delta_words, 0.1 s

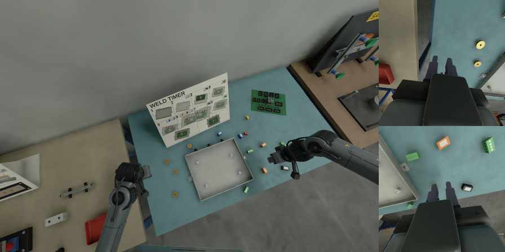R 425 779 122, 0 100 0, 97 0 26, 22. L -217 779 41, 0 100 0, 94 0 35, 22. Base. Camera 1714, 0 93 36, 100 0 0

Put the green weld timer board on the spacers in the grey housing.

R right 0 L right 0 tipaway 0 B524475567
